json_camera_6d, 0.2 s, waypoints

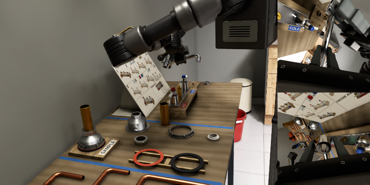R 143 -149 1413, -31 91 -28, 50 41 76, 51. L 222 -168 1362, 36 22 91, -13 -95 28, 16. Base. Camera 553, -10 -94 -33
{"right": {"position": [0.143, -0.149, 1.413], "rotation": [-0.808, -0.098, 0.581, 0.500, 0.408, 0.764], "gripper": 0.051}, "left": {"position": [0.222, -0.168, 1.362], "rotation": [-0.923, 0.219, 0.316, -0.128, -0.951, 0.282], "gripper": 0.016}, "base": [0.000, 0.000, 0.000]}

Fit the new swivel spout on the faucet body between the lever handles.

{"right": {"position": [0.143, -0.149, 1.412], "rotation": [-0.808, -0.099, 0.581, 0.500, 0.408, 0.764], "gripper": 0.011}, "left": {"position": [0.223, -0.169, 1.362], "rotation": [-0.923, 0.218, 0.317, -0.128, -0.951, 0.281], "gripper": 0.000}, "base": [0.000, 0.000, 0.000]}
